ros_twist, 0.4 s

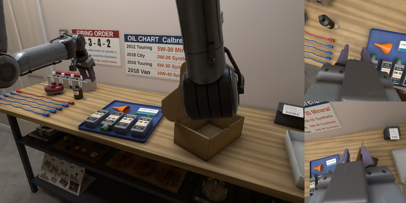R 478 -251 388, 74 -5 -67, -4 -100 4, 40. L 442 333 184, 42 14 -90, 6 -99 -12, 40. Base. Camera -334 -364 468, 84 37 -39, 40 -92 0

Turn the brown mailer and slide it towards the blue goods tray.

right_twist: {linear: {x: 0.000, y: 0.000, z: 0.000}, angular: {x: 0.00, y: 0.00, z: 0.00}}
right_gripper: {position: 0.040}
left_twist: {linear: {x: 0.000, y: 0.000, z: 0.000}, angular: {x: 0.00, y: 0.00, z: 0.00}}
left_gripper: {position: 0.040}
cmd_vel: {linear: {x: 0.019, y: -0.296}, angular: {z: 0.070}}
